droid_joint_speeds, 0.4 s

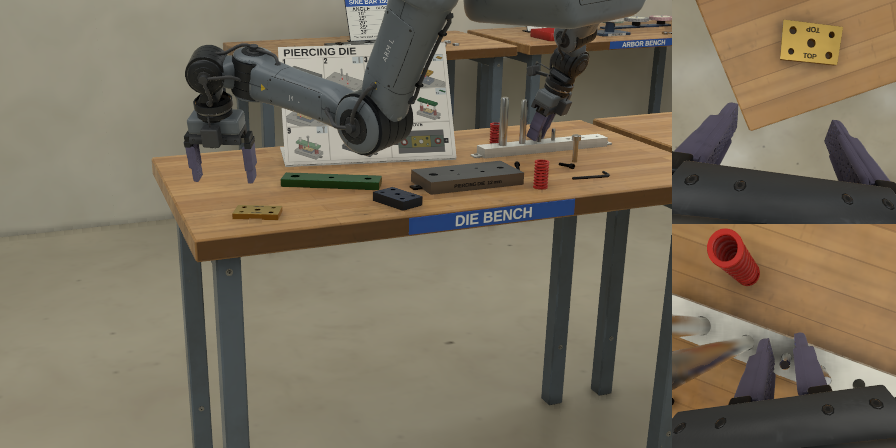R joints 43 73 -89 48 -24 22 -98, 396 -745 44, 37 -2 -93, -4 -100 0, 24. L joints 22 -8 -2 82 41 -99 83, 559 177 116, 11 -22 -97, -88 -48 1, 94. Torso joints 610. Base. Camera -628 1274 566, 61 -73 -32, -77 -64 -1

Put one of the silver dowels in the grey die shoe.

[0.00, -0.01, 0.00, -0.02, 0.00, 0.01, 0.00, 1.00, 0.00, 0.00, 0.00, 0.00, 0.00, 0.00, 0.00, 0.00, 0.000, 0.000, 0.000, 0.000]
